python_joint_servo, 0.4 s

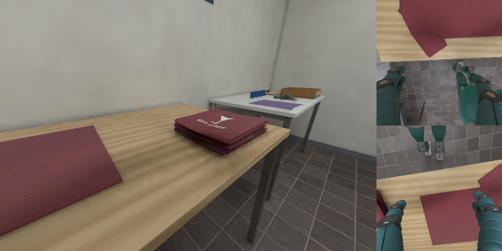R joints 115 25 -53 94 102 -110 8, 366 73 302, 0 0 -100, 0 100 0, 126, tips 0 -75 146, 12 74 147, -12 74 147. L joints 31 123 12 108 -50 102 -58, 329 378 371, 0 -1 -100, 1 -100 1, 126, tips 0 75 145, 12 -74 147, -12 -74 147. Torso joints 449. Base. Head -34 20. Camera 183 -52 230, 77 -53 -35, -56 -83 0
right.servo_j([2.007, 0.429, -0.928, 1.639, 1.773, -1.923, 0.135])
right.gripper.move(0.126)
right.move_thumb(0.000, -0.075, 0.146)
right.move_index(0.012, 0.074, 0.147)
right.move_middle(-0.012, 0.074, 0.147)
left.servo_j([0.549, 2.144, 0.210, 1.890, -0.874, 1.784, -1.014])
left.gripper.move(0.126)
left.move_thumb(0.000, 0.075, 0.145)
left.move_index(0.012, -0.074, 0.147)
left.move_middle(-0.012, -0.074, 0.147)
torso.move(0.449)
base.move(0.000, 0.000, 0.000)
head.move(-0.600, 0.352)

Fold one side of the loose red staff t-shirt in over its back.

right.servo_j([2.003, 0.431, -0.931, 1.627, 1.767, -1.923, 0.119])
left.servo_j([0.505, 2.171, 0.222, 1.875, -0.863, 1.758, -1.035])
base.move(-0.058, 0.001, 0.103)
